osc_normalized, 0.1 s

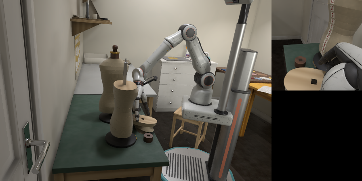R 426 370 80, -37 24 -90, 29 95 13, 92, tips 22 -11 177, 21 143 178, 9 62 105, -14 57 94, -30 55 85. Base. Camera 280 1464 608, 17 -93 -32, -97 -21 8

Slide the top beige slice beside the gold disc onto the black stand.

[-0.002, 0.005, -0.033, 0.000, 0.000, 0.000, -0.24, 0.000, 0.000, 0.000, 0.000, 0.000, 0.000, 0.000, 0.000, 0.000, 0.000, 0.000, 0.000, 0.000, 0.000, 0.000, 0.000, 0.000, 0.000]
